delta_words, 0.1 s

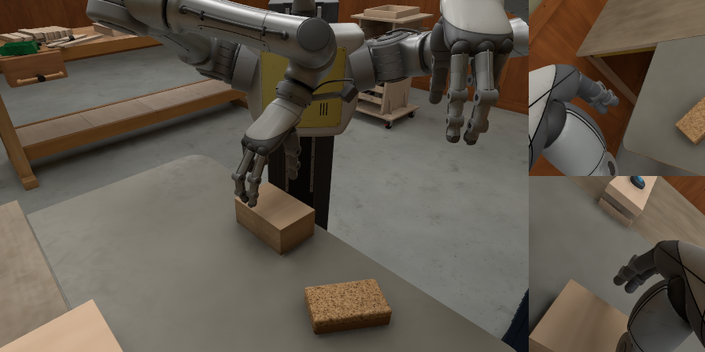R 5 354 554, 0 100 0, -76 0 -65, 95, tips 10 -4 134, 26 107 135, 7 107 135, -11 43 71. L 224 178 442, 0 100 0, 8 0 100, 104, tips 9 10 133, 26 -112 135, 7 -113 135, -11 -43 71. Camera 455, -2 52 86, 100 3 0

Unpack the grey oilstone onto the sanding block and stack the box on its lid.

R right 1 down 26 away 1 tipaway 0 close 1t500500500i500500500m500500500r500500500 L right 0 tipaway 0t500500500i500500500r500500500
